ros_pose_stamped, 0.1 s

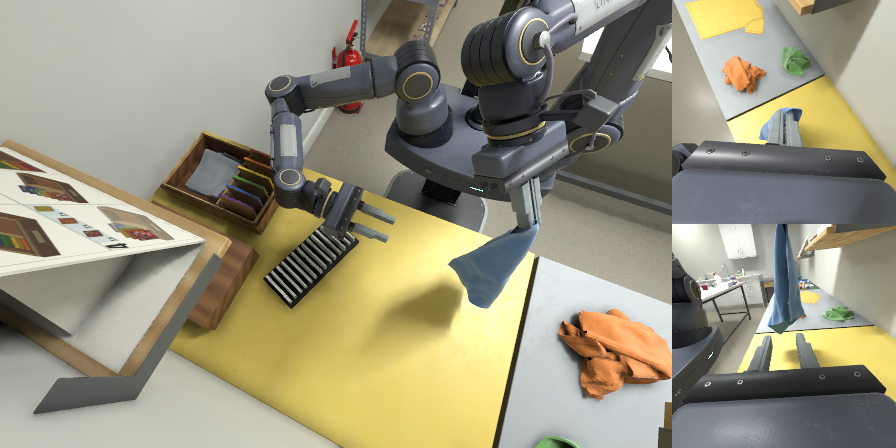R 464 -113 193, -4 99 -11, 100 4 0, 34. L 458 76 392, 38 56 -73, 84 -53 2, 2. Base. Camera 740 -70 801, -36 -21 -91, -43 90 -4
right_pose: {position: {x: 0.4644, y: -0.1133, z: 0.1935}, orientation: {x: -0.516, y: -0.535, z: -0.462, w: 0.483}}
right_gripper: {position: 0.0336}
left_pose: {position: {x: 0.4580, y: 0.0765, z: 0.3922}, orientation: {x: -0.813, y: -0.453, z: -0.326, w: 0.166}}
left_gripper: {position: 0.0017}
base: {forward: 0.0000, left: 0.0000, turn_left: 0.000}

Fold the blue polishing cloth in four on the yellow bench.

right_pose: {position: {x: 0.4645, y: -0.1134, z: 0.1934}, orientation: {x: -0.516, y: -0.535, z: -0.462, w: 0.483}}
left_pose: {position: {x: 0.4613, y: 0.0769, z: 0.3928}, orientation: {x: -0.810, y: -0.418, z: -0.370, w: 0.178}}
left_gripper: {position: 0.0000}
base: {forward: 0.0001, left: 0.0000, turn_left: 0.000}
